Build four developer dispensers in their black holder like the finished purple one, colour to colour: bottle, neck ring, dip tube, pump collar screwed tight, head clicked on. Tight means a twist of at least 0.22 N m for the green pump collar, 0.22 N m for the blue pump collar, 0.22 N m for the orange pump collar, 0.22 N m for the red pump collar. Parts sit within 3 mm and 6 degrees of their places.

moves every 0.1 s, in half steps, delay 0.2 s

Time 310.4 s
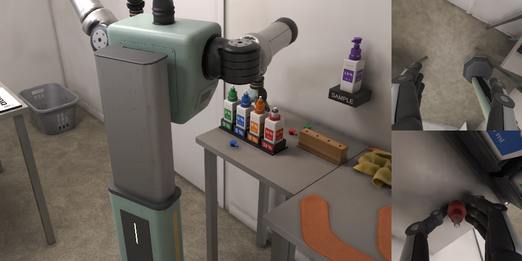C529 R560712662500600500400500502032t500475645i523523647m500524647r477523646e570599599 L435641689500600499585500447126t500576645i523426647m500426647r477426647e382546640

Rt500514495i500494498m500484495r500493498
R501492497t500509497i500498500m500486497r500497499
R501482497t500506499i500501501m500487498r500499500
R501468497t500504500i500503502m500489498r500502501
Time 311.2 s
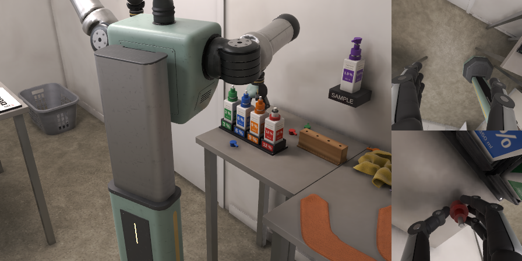C529 R560706662500600500400500502030t500479644i523516645m500527648r477517645e572595598 L435641689500600499585500447126t500576645i523426647m500426647r477426647e382546640

R501496497t500501500r500502501
Rt500501500
Rm500493499r500501500
R500496496t500503499
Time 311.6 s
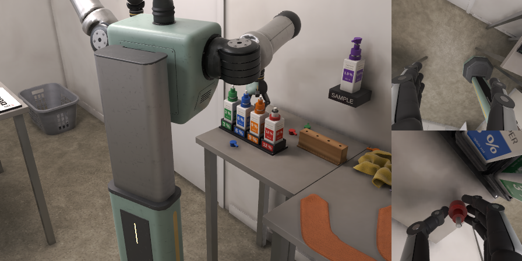C529 R560704662500600500400500502031t500476645i523519646m500525647r477520646e572594597 L435641689500600499585500447126t500576645i523426647m500426647r477426647e382546640

R504488488500492500500m500495499
R508476477500480500500t500503499
R515456462500464500500
R520436447501450502500m500494498
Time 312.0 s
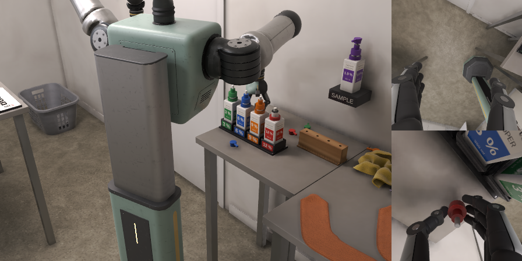C529 R560703661500600500400500500031t500475645i523519646m500524647r477520646e573593597 L435641689500600499585500447126t500576645i523426647m500426647r477426647e382546640

R525424437501442502500t500504499r500499500e551440448
R525422432500438500500e549444443
R524422435500436500500t500505499i500499500
R526420434500434500500m500494499
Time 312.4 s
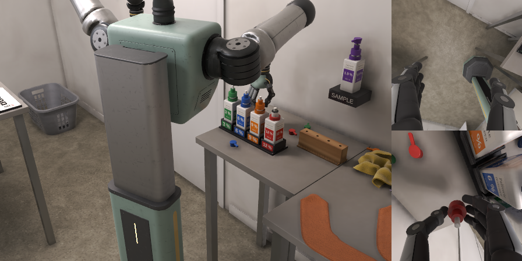C529 R564690651500600500406500465031t500475645i523519646m500524647r477520646e583580588 L435641689500600499585500447126t500576645i523426647m500426647r477426647e382546640

R525420430500430500500e532444434
R523428427497428499500t500504499m500495499e534458431
R520438419499422498500t500503499i500501500
R513452416500418500500t500502499m500495499r500501500
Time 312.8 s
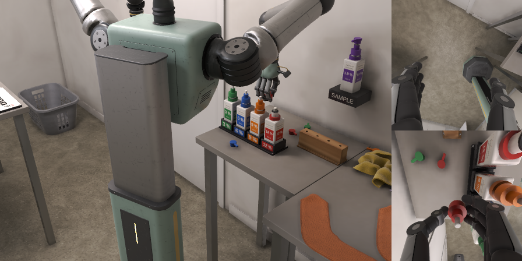C529 R569673637500600501435501424031t500476645i523518646m500525647r477520646e591567573 L434641689500600499585500447126t500576645i523426647m500426647r477426647e382547640

R504472415498414501500i500502500e529488431
R498488417498414501500m500496499e529502437
R495502420500418500500t500504499i500500499m500494498e522500445
R490512431500430500500t500507499i500498500m500492498r500498500e520510458
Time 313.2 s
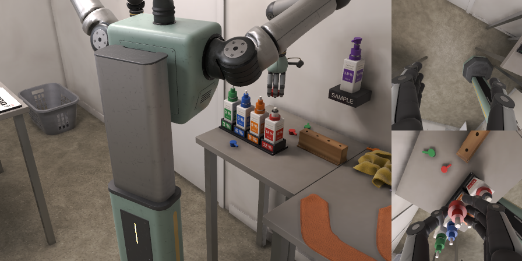C529 R572663619500600501490501400031t500475645i523519646m500525647r477520646e598560556 L435641689500600499585500447126t500576645i523426647m500426647r477426647e382547640

R490514446497448499500t500509498i500497500m500491498r500497500e522524472
R494508468499470498500t500509497i500497499r500497499
R498504484500484500500t500507498i500498499m500492498
Rt500504499i500499500m500493498r500500499
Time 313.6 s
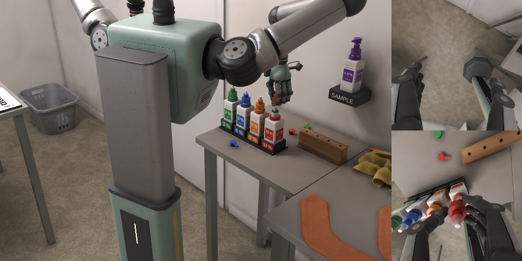C529 R570665605500600500542500409030t500476645i523518646m500524647r477519646e603563545 L435641689500600499585500447126t500576645i523426647m500426647r477426647e382547640

R499500496t500503500i500502501r500502501
R499498498500500500500t500502500m500493499
R499498498t500502500m500494499r500502501
Rt500502499i500502500
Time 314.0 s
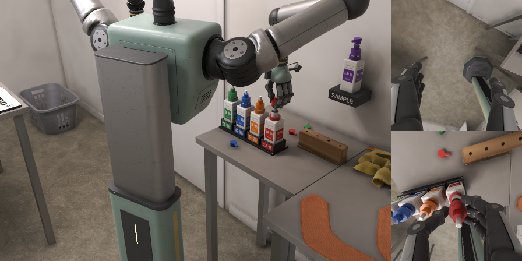C529 R570665603500600500548500412031t500477645i523517646m500525647r477518645e604563544 L435641689500600499585500447126t500576645i523426647m500426647r477426647e382547640

Rm500495499r500501500
Rt500502499
R499500498r500501500
R497500499m500496499
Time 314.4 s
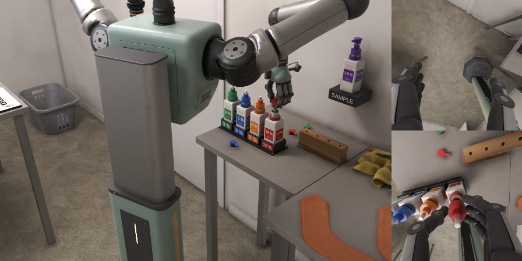C529 R570665603500600500548500412031t500476645i523519646m500525647r477520646e604563544 L435641689500600499585500447126t500576645i523426647m500426647r477426647e382547640

Rm500495498
Rt500504499i500499500m500494498
Rr500499500
Rt500505499m500493499
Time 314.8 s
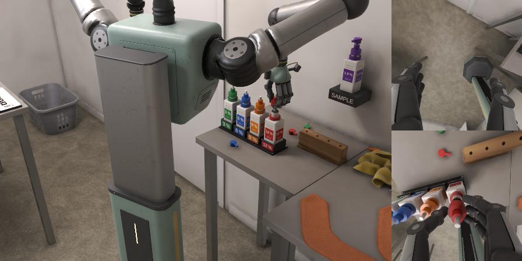C529 R570665603500600500548500412031t500475645i523520646m500524647r477520646e604563544 L435641689500600499585500447126t500576645i523426647m500426647r477426647e382547640

R501502497t500506499i500499500r500498500
R501510497t500505499m500494499r500499500
R499516498t500504499m500495499
R499518498t500503499i500501500r500501500
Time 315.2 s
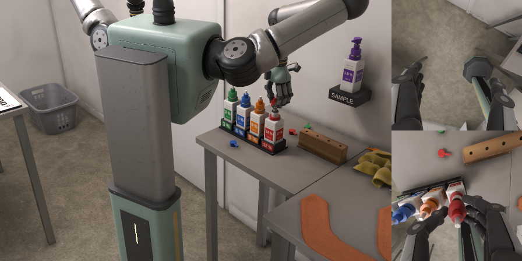C529 R570666603500600500548500412031t500476645i523519646m500524647r477519646e604563544 L435641689500600499585500447126t500576645i523426647m500426647r477426647e382547640

R499518498t500502499
R499518496
R499514496r500501500
R500512496m500496499
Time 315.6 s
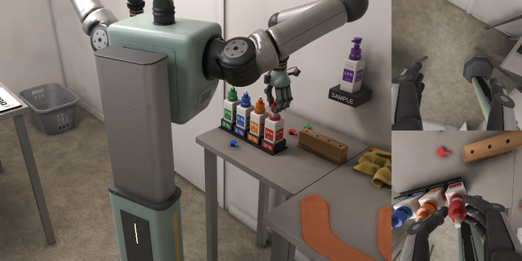C529 R570670603500600500548500412031t500476645i523519646m500525647r477520646e604566546 L435641689500600499585500447126t500576645i523426647m500426647r477426647e382547640

R501510497m500495498
Rt500504499m500494498r500499500
Rt500505499i500499500m500493498
Rt500507499i500498500r500498500
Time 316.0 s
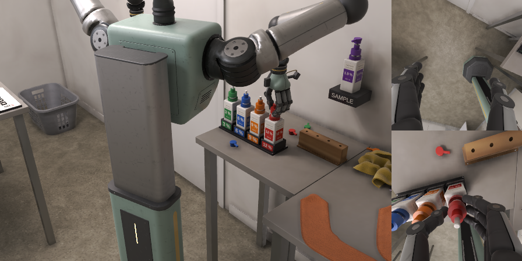C529 R570673603500600500548500412031t500475645i523519646m500524647r477520646e605567547 L435641689500600499585500447126t500576645i523426647m500426647r477426647e382547640

Rm500492498
R499500498500514500500t500506499m500494499
R501500497500538500500t500504499i500501500
R501500497500564500500t500503499m500494499r500501500
R501500497500590500500t500502499m500495499e503508501
R499500498501602502500r500502500
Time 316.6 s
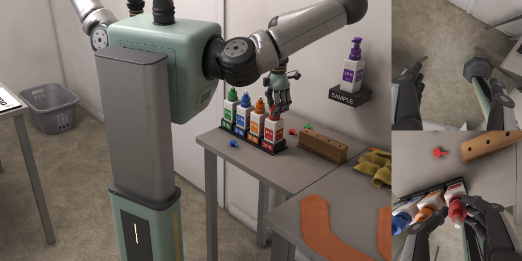C529 R570673603500600500537500407031t500477645i523518646m500525647r477519646e605568547 L435641689500600499585500447126t500576645i523426647m500426647r477426647e382547640

R499500498501606502500i500501500
R499502498500606500500e503510503
R499502498500610500500t500502500
R499500498500610500500t500503499
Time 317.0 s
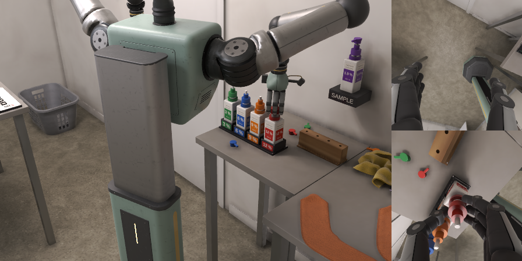C529 R570673603500600500466500406031t500476645i523519646m500525647r477520646e606571546 L435641689500600499585500447126t500576645i523426647m500426647r477426647e382547640

R499500498500610500500t500504499i500499500m500493498r500499500e504510500
R501500497500610500500
R499500498501608502500e501508502
R499500498501610502500m500494499
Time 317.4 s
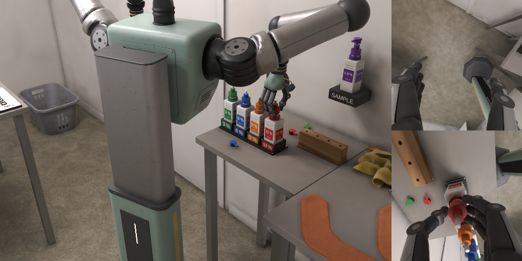C529 R570673603500600500408500462031t500476645i523519646m500525647r477520646e607573546 L435641689500600499585500447126t500576645i523426647m500426647r477426647e382547640

R501500497498608501500
R501500497498606501500t500503499e501510504
R499502498500606500500m500495499
R499500498500610500500t500502500i500501500r500501500
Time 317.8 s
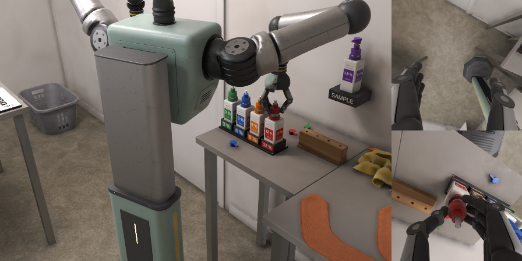C529 R570673603500600500409500542031t500476645i523519646m500525647r477520646e607575546 L435641689500600499585500447126t500576645i523426647m500426647r477426647e382547640

R499500498501610502500e500498500
R499502498501608502500t500503499m500493498r500500499e496484501
R499500498500610500500t500504499r500499500
R499500498500598500500t500505499i500499500e501504502
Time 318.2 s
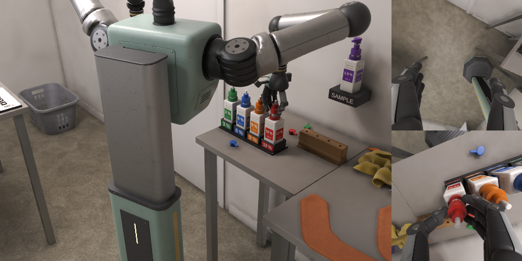C529 R570673603500600500467500594031t500475645i523519646m500524647r477520646e608576546 L435641689500600499585500447126t500576645i523426647m500426647r477426647e382547640

R501500497500578500500t500507499i500498500m500493499r500499500
R501500497500554500500t500503499i500499500m500497499
R499500498500526500500t500499500i500501500m500499500r500501500
R499500498500510500500i500502500m500501500
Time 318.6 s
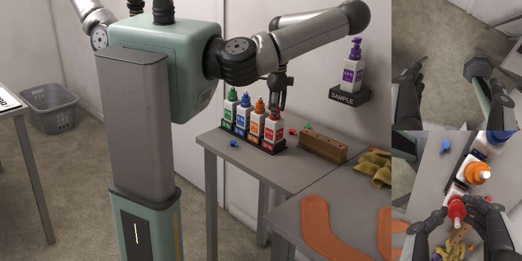C529 R570673603500600500538500593031t500475645i523519646m500524647r477519646e608575546 L435641689500600499585500447126t500576645i523426647m500426647r477426647e382547640

Rt500499500i500502500r500502500
Rt500499500i500502500m500501500r500502500
Rt500498500i500502500m500501500r500502500
Rt500494500i500506500m500505500r500506500
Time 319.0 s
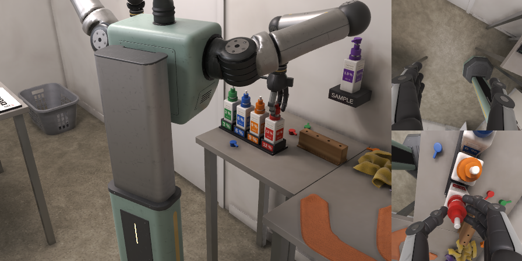C529 R570673603500600500549500587034t500474645i523520646m500525647r477521646e608576546 L435641689500600499585500447126t500576645i523426647m500426647r477426647e382547640

Rt500493499i500509500r500508500
Rt500495500
Rt500498500
R500496496500486500500r500502500
R500496494502462499500
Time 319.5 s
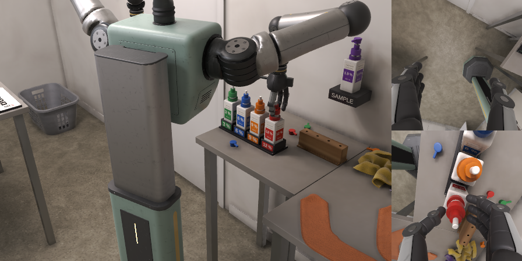C529 R570673603500600500549500587044t500468645i523528646m500530647r477527646e608576546 L435641689500600499585500447126t500576645i523426647m500426647r477426647e382546640

R500496496502436499500t500501500e497490499
R501496497500412500500
R499498498500396500500
R499500498500390500500e497490503
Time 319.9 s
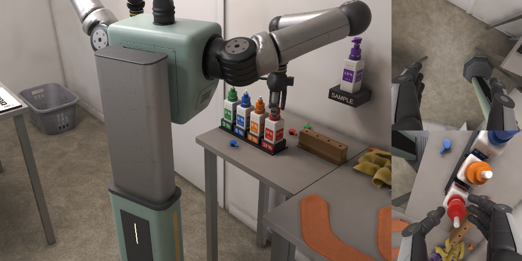C529 R570673603500600500523500597045t500468645i523530646m500530647r477529646e608575545 L435641689500600499585500447126t500576645i523426647m500426647r477426647e382547640

R501500497500390500500
R502498499502390499500e495488504
R499498498502392499500
R501498497500390500500
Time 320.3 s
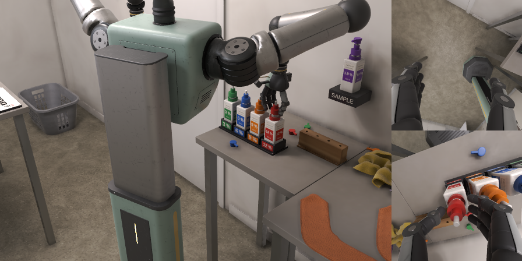C529 R570673603500600500447500585044t500468645i523530646m500530647r477529646e607573546 L435641689500600499585500447126t500576645i523426647m500426647r477426647e382546640

R501500497500394500500e493486505
R500498500502392499500
R500498500502392499500
R499498498500392500500
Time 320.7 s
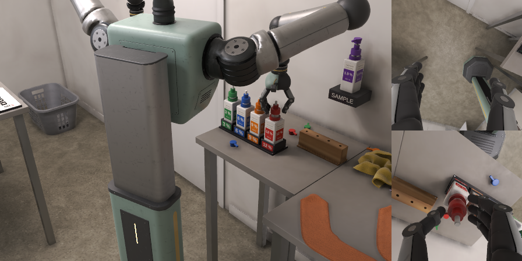C529 R570673603500600500402500519044t500468645i523530646m500530647r477529646e606570546 L435641689500600499585500447126t500576645i523426647m500426647r477426647e382546640

R499500498499390498500e495488508
R499500498502392499500
R497498499502392499500e493486505
R499498498500390500500e498500505
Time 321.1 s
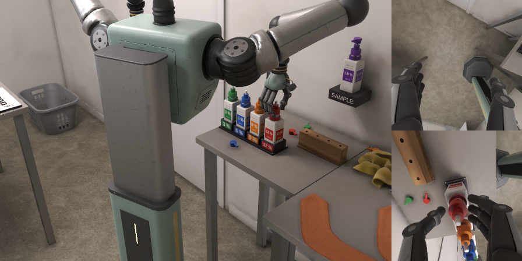C529 R570673603500600500420500440044t500468645i523530646m500530647r477529646e605568547 L435641689500600499585500447126t500576645i523426647m500426647r477426647e382546640

R499498498500390500500
R499500496500392500500
R499498496502392499500
R499500496502392499500
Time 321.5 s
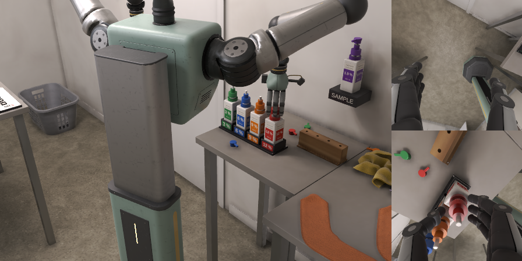C529 R570673603500600500488500401044t500468645i523530646m500530647r477529646e605568547 L435641689500600499585500447126t500576645i523426647m500426647r477426647e382547640

R499500498502392499500e503508501
R499498498500392500500
R499498496500392500500
R499498496502394499500
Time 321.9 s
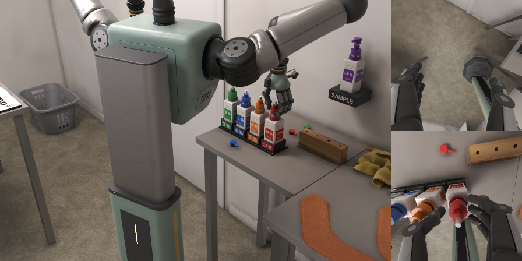C529 R570673603500600500565500424044t500468645i523530646m500530647r477529646e605567547 L435641689500600499585500447126t500576645i523426647m500426647r477426647e382547640

R500500496502404499500t500504500i500497501m500496500r500497501
R500500496500420500500t500505500i500496501m500494500r500496501
R499498496500450500500t500505500i500496500r500496500
R499498498500478500500t500505500i500494500m500494500r500494500
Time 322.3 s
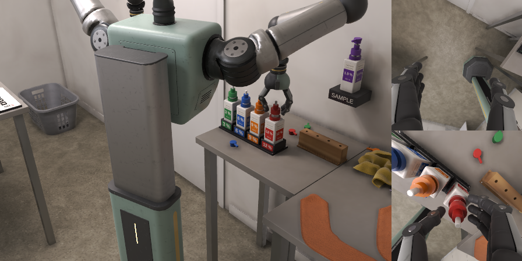C529 R570673603500600500600500492043t500469645i523529646m500530647r477529646e604567547 L435641689500600499585500447126t500576645i523426647m500426647r477426647e382547640

Rt500502499i500498499m500498499r500498499
Rt500508498i500495499m500495499r500495499
R501500497500514500500t500516495i500493498m500491497r500493498
R499498498500538500500t500521492i500490497m500488496r500490497
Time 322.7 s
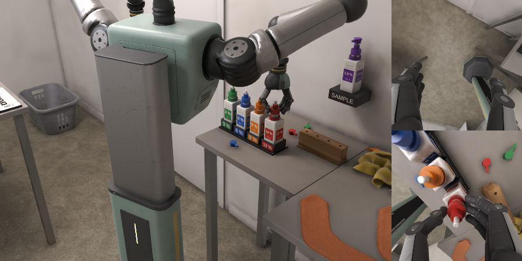C529 R569673603500600500599500516033t500474645i523524647m500524647r477524647e604566547 L435641689500600499585500447126t500576645i523426647m500426647r477426647e382547640

R499498498500566500500t500518493m500487496
R499498498500590500500t500515495i500494499m500482496r500494499e503506501
R499498498500604500500t500510497i500498500m500484497r500497500
R499498498500608500500t500508498i500501501m500485497r500499500
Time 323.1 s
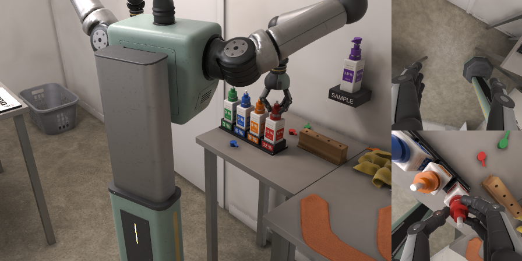C529 R569673603500600500599500489029t500481643i523515644m500528647r477516644e605568547 L435641689500600499585500447126t500576645i523426647m500426647r477426647e382547640

R499500498501608502500t500505498i500503501m500487497r500501500e504510499
R502500499501608502500t500503499i500504502m500489498r500503501
R502498499500610500500t500501499i500505501m500490498r500504501
R501498497500608500500t500501500i500504501m500492498
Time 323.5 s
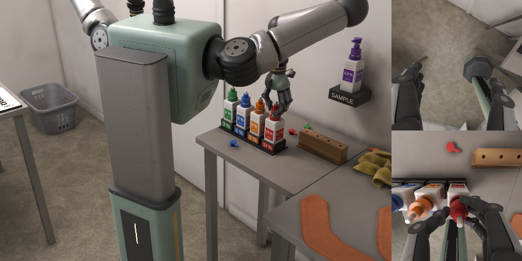C529 R569673603500600500561500421030t500480644i523515644m500527647r477515645e605570547 L435641689500600499585500447126t500576645i523426647m500426647r477426647e382547640

R501500497500610500500t500501500i500503501r500503501e504510500
R501500497500608500500m500491498
R501500497500610500500t500505499i500499500m500490498r500499500
R501500497500610500500m500491498r500499500e504510499
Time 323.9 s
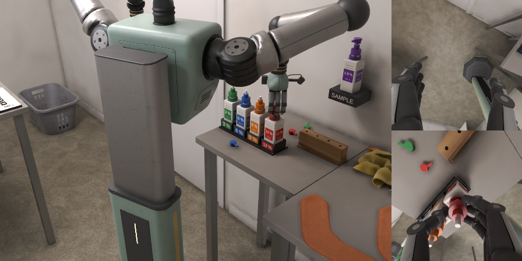C529 R570673603500600500484500401031t500477645i523519646m500525647r477519645e606572546 L435641689500600499585500447126t500576645i523426647m500426647r477426647e382546640

R501500497500606500500
R499500496500608500500m500493499
R499500496501608502500t500504499i500501500r500501500e502508499
R501500497501608502500t500503499
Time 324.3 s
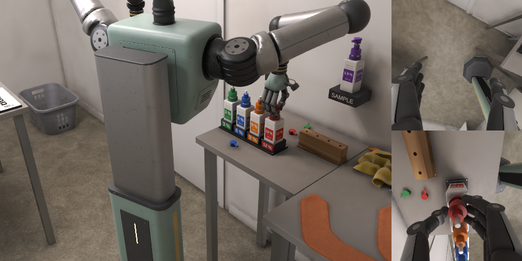C529 R570673603500600500417500445031t500476645i523519646m500525647r477518646e607574546 L435641689500600499585500447126t500576645i523426647m500426647r477426647e382547640

R501500497500610500500t500502499i500502500m500494498e501506502
R499500496500610500500t500501500r500501501e497490503
R499500496500606500500r500501500e497490503
R499500498501608502500t500506499i500499500m500492498r500499500
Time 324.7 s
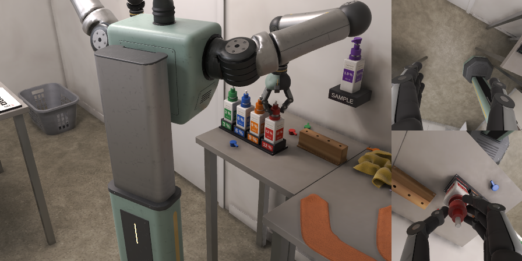C529 R570673603500600500403500524031t500476645i523520646m500525647r477519646e608576545 L435641689500600499585500447126t500576645i523426647m500426647r477426647e382547640

R499500498499608503500t500509497i500497499m500491498r500497499e501508502
R499500496498610501500
R499500498500610500500t500508498
R499500498500608500500t500506499m500492498r500499500e503508501
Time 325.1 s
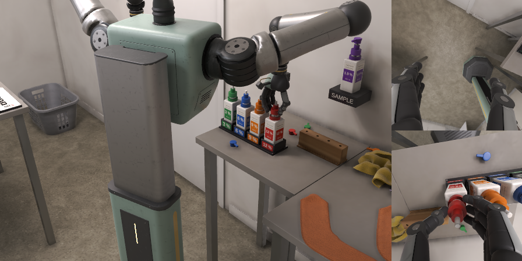C529 R570673603500600500451500587030t500476645i523520646m500524647r477519646e608576545 L435641689500600499585500447126t500576645i523426647m500426647r477426647e382547640

R499500496500598500500t500505499i500500501r500501500
R499498498500578500500i500501501m500493498
R499498498500552500500t500502499m500496499r500501500
R499498498500528500500t500501500i500500499m500499500r500499500
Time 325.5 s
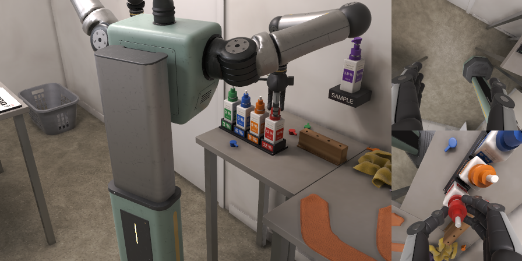C529 R570673603500600500527500596030t500477645i523518645m500525647r477517645e608577546 L435641689500600499585500447126t500576645i523426647m500426647r477426647e382546640

Rt500499500m500501500r500499500
R499500496502502499500i500501499r500501500
Rt500499500i500502500m500501500
R501498497t500499500m500501500r500503500
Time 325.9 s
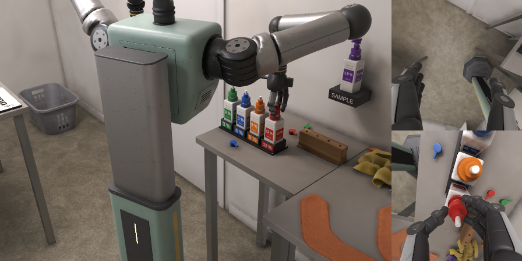C529 R570673603500600500551500586032t500476645i523518645m500526647r477517646e608578546 L435641689500600499585500447126t500576645i523426647m500426647r477426647e382547640

Rt500495499i500506500m500504499r500506500
Rt500492500i500509501m500505500r500510501
R499500498t500494500m500504499r500509501
Ri500506501m500501500
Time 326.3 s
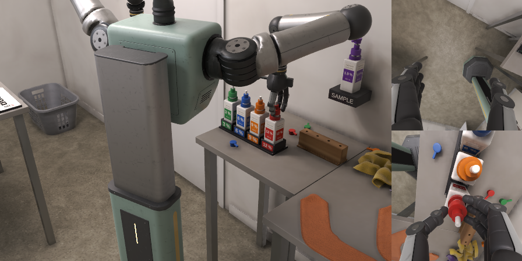C529 R570673603500600500551500586036t500474645i523521645m500527647r477520646e608578545 L435641689500600499585500447126t500576645i523426647m500426647r477426647e382547640

R499500498500486500500t500499500r500503500
R501498497500462500500r500502500e497492503
R500498496500436500500
R500498496500410500500
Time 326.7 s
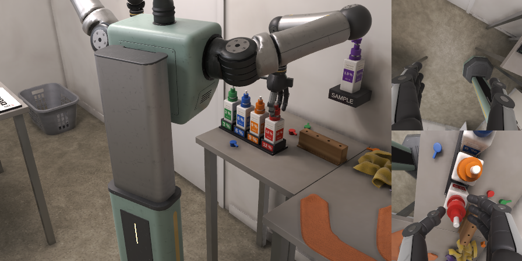C529 R570674603500600500547500588044t500469645i523529646m500531647r477529646e608578545 L435641689500600499585500447126t500576645i523426647m500426647r477426647e382547640

R499500498500396500500e497490503
R502500499500392500500
R501498497500390500500
R501498497502392499500e496490501
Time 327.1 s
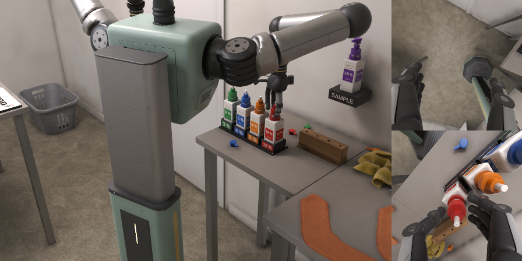C529 R570674603500600500487500599044t500469645i523529646m500530647r477530646e608576545 L435641689500600499585500447126t500576645i523426647m500426647r477426647e382547640

R501498497502392499500
R499498498500390500500
R499500498500392500500e496490506
R500500500500392500500
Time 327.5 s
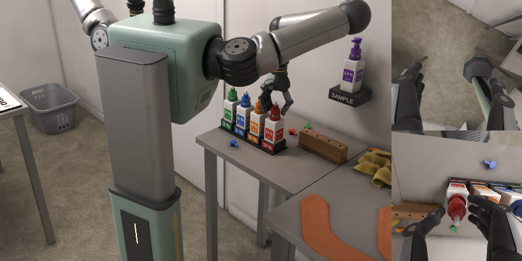C529 R570673603500600500418500557044t500469645i523529646m500530647r477530646e607574545 L435641689500600499585500447126t500576645i523426647m500426647r477426647e382547640

R500498500502392499500
R499498498502390499500e493488505
R499498498500390500500
R499498498500392500500
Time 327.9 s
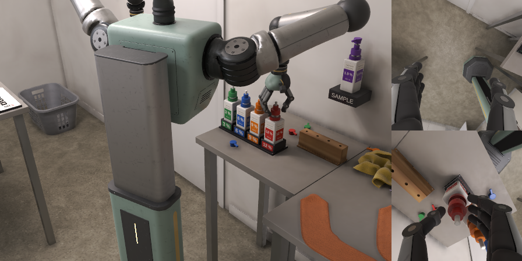C529 R570673603500600500402500480044t500469645i523529646m500530647r477530646e607573546 L435641689500600499585500447126t500576645i523426647m500426647r477426647e382546640

R499500498502390499500e494488507
R499500498502390499500
R499498498502390499500
R499498496500390500500e493486505
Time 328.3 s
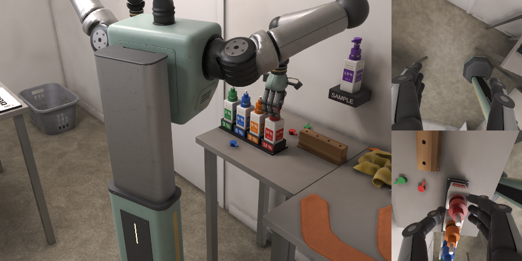C529 R570674603500600500449500414044t500469645i523529646m500530647r477530646e606570547 L435641689500600499585500447126t500576645i523426647m500426647r477426647e382546640

R499498496500390500500
R497500499502392499500e501510504
R499500498502392499500
R500500496500390500500
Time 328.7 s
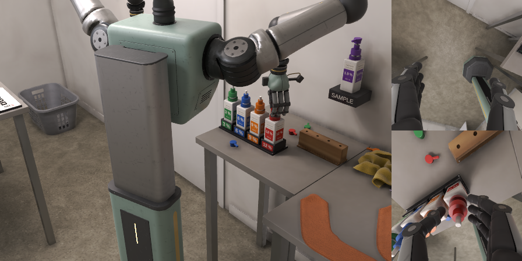C529 R570673603500600500529500404044t500469645i523529646m500530647r477530646e604567547 L435641689500600499585500447126t500576645i523426647m500426647r477426647e382547640

R499498496500392500500
R499498496502392499500
R499498496502402499500t500503500i500497500m500496500r500497500
R500498496500422500500t500505500i500496500m500494500r500495500
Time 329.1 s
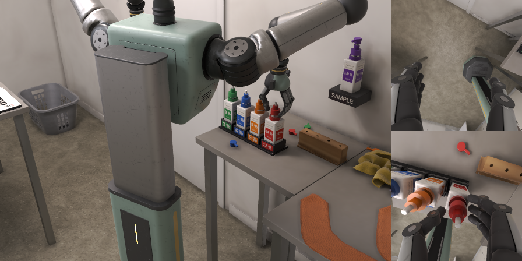C529 R570674603500600500590500456044t500469645i523529646m500530647r477530646e605568548 L435641689500600499585500447126t500576645i523426647m500426647r477426647e382547640

R500498496500448500500
Rt500505500i500496501m500494500r500495500
R499500498t500505500i500496501r500495500
R499500498500500500500t500501500i500501500m500499500r500501500
